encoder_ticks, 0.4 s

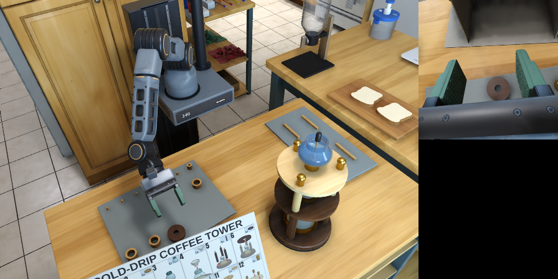R joints 38 47 89 106 34 50, 624 -317 1031, 87 0 -49, 0 -100 0, 67. Torso joints 592. Base. Camera 1201 -455 1837, -65 32 -69, 50 86 -7
2485,2584,3065,3254,2440,2612,67,592,0,0,2048

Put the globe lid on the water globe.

2479,2700,3037,3389,2456,2464,67,592,0,0,2048
